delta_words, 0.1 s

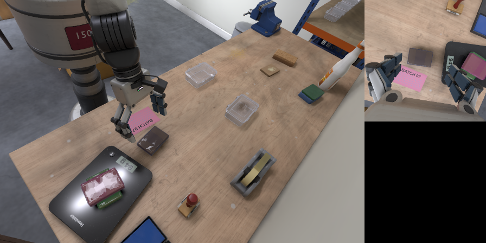R -40 476 334, 25 95 -20, -61 0 -79, 115. Camera 572, 11 80 59, 99 -14 0

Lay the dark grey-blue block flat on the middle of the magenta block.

R right 6 down 6 away 7 tipaway 1 ccw 1
